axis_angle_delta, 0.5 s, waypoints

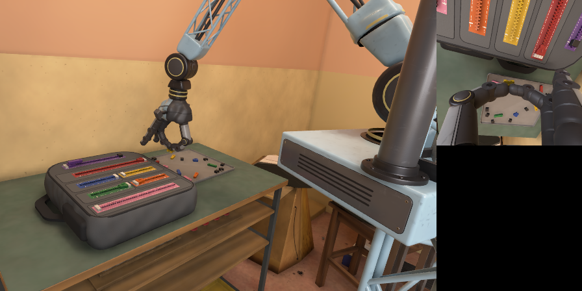R 611 338 855, 8 5 -100, 83 54 10, 0, tips 0 -12 158, 30 100 175, 0 8 160, -30 95 176. Base. Camera -307 629 1184, 85 -44 -30, -43 -90 9

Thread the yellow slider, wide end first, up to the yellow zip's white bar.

position: -3.6 5.6 -1.6; rotation: 0.04 0.01 -1.00 12.4; thumb: 0.0 0.5 -0.2; index: 0.0 0.8 -0.4; middle: 0.0 -1.0 -0.6; ring: 0.0 -0.1 0.0
base: 0.0 0.0 0.0
